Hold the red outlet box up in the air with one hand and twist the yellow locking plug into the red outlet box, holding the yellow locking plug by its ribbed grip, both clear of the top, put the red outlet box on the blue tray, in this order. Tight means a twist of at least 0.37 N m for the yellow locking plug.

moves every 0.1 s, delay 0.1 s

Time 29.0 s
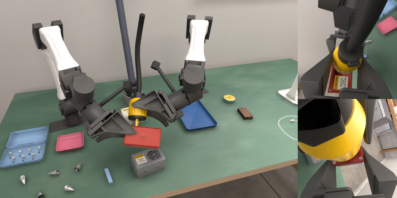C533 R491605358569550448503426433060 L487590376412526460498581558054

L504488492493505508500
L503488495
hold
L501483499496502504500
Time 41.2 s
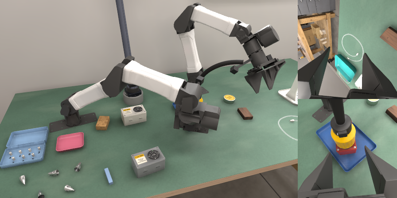C533 R546620417528564571594497466075 L615607426543570443491566575075

R497481493
hold
hold
hold
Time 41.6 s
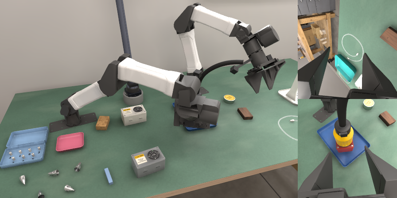C533 R545614414532564570593491466075 L615607426543570443491566575075

hold
hold
hold
hold
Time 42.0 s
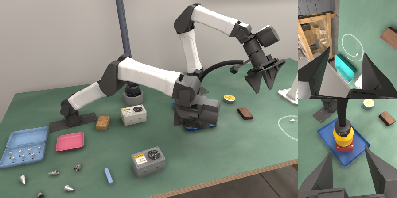C533 R545614414532564570593491466075 L615607426543570443491566575075

hold
hold
hold
hold
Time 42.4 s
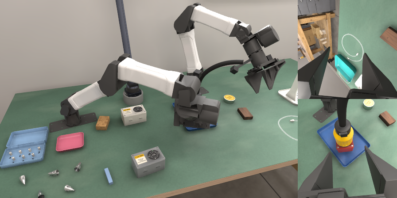C533 R545614414532564570593491466075 L615607426543570443491566575075

done
